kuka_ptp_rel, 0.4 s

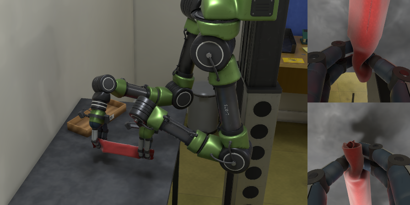R joints -25 7 109 28 -86 139, 471 21 91, 0 0 -100, -31 -95 0, 0, tips 0 -10 146, 12 5 147, -12 5 146. L joints -17 -21 136 40 -107 105, 286 92 91, 5 2 -100, -28 -96 -3, 0, tips 0 9 146, 12 -8 147, -12 -7 148. Torso joints 607. Base. Camera 256 1416 1025, 0 -88 -47, -100 0 0

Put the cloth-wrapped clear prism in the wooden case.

R: PTP_REL {A1 12.21, A2 -4.52, A3 5.21, A4 -0.90, A5 0.20, A6 1.65}
L: PTP_REL {A1 -7.09, A2 9.09, A3 -7.03, A4 -3.60, A5 -2.08, A6 -5.92}
